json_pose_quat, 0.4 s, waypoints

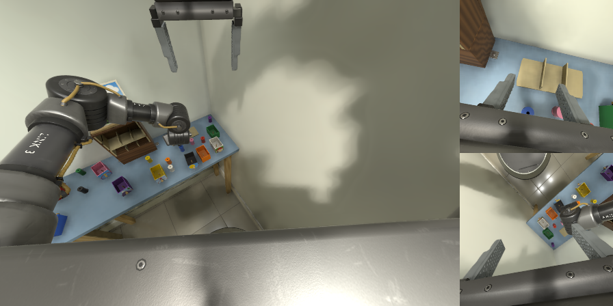R 440 29 513, 0 0 -100, 0 100 0, 110. L 626 236 76, 60 33 -73, 49 -87 0, 67. Base. Camera 121 -4 669, 55 -3 -84, -6 -100 0
{"right": {"position": [0.440, 0.029, 0.513], "rotation": [0.000, 0.000, -1.000, 0.000], "gripper": 0.110}, "left": {"position": [0.626, 0.236, 0.076], "rotation": [0.093, -0.899, -0.235, -0.357], "gripper": 0.067}, "base": [0.000, 0.000, 0.000]}

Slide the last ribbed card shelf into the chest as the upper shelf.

{"right": {"position": [0.440, 0.030, 0.513]}, "left": {"position": [0.646, 0.201, 0.064], "rotation": [0.095, -0.894, -0.234, -0.369]}}
